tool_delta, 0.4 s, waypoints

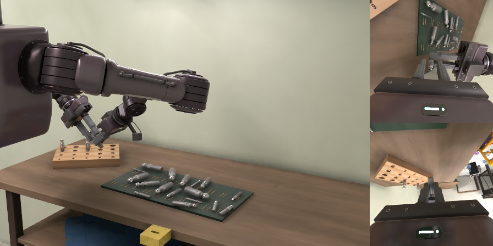R -285 442 1422, -62 71 33, -47 0 -88, 13. L -309 423 1435, 63 70 -34, 62 -71 -33, 28. Base. Camera 586, 0 25 97, 100 -2 0

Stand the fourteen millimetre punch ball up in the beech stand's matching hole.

R499500500500500500487 L500500506500500500500 B500500500
